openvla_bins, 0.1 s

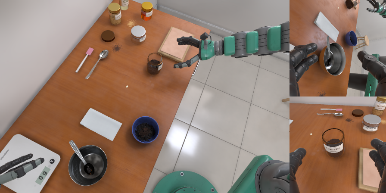R 149 -189 791, -89 2 45, 19 -89 42, 116, tips 0 -67 146, 12 66 147, -12 66 147. L -331 192 538, 62 -28 73, 71 -19 -68, 72, tips 0 45 146, 12 -44 147, -12 -44 146. Camera 774, 6 -41 -91

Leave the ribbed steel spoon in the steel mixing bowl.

done
